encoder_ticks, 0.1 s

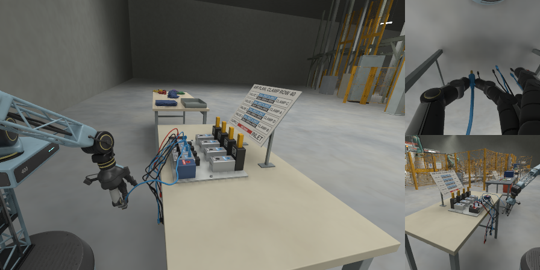R joints 78 59 71 137 -93 47 -28, 541 -141 777, 25 2 -97, 4 100 3, 6, tips 0 -16 175, 30 95 176, 0 13 177, -30 108 170. Torso joints 411. Base. Camera 681 -839 1309, 24 92 -32, 97 -23 5
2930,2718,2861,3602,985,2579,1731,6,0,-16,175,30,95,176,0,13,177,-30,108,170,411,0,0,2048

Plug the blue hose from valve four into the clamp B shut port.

2937,2644,2935,3619,1023,2605,1718,0,0,14,158,30,95,176,0,-34,146,-30,108,170,411,0,0,2048
